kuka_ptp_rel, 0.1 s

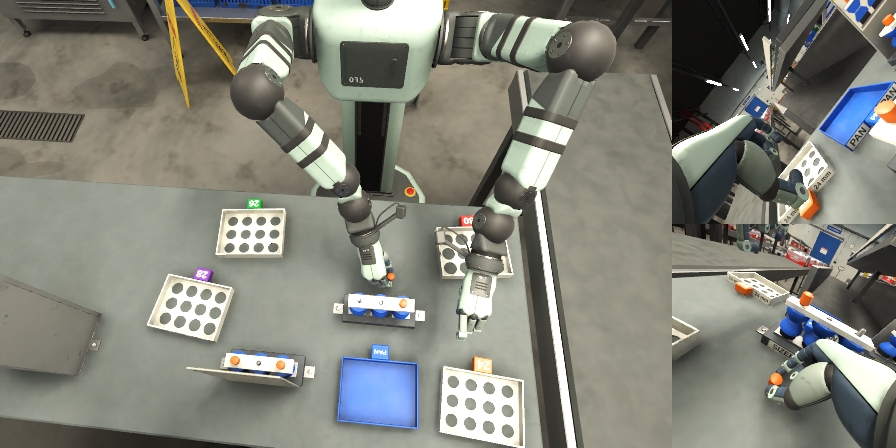R joints 115 -1 42 98 21 22 13, 535 74 894, 0 43 -90, 100 1 1, 7, tips 13 25 104, 13 54 105, 5 36 63, -9 34 56. L joints 132 22 14 99 -3 27 -31, 659 199 1007, 46 -8 -89, -87 15 -46, 29, tips 13 -11 91, 13 -67 91, 6 -37 62, -8 -34 55. Torso joints 730. Base. Camera 829 18 1771, -43 -8 -90, -10 99 -4

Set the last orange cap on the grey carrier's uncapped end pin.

R: PTP_REL {A1 0.07, A2 -0.04, A3 0.06, A4 -0.02, A5 0.07, A6 -0.07, A7 0.07}
R: GRIP(1.0)
R: SET_thumb({thumb_x 0.7, thumb_y 5.9, thumb_z -1.4})
R: SET_index({index_x 0.2, index_y -4.6, index_z -0.9})
R: SET_middle({middle_x 0.0, middle_y 0.0, middle_z -2.1})
R: SET_ring({ring_x 0.0, ring_y 0.8, ring_z -1.8})
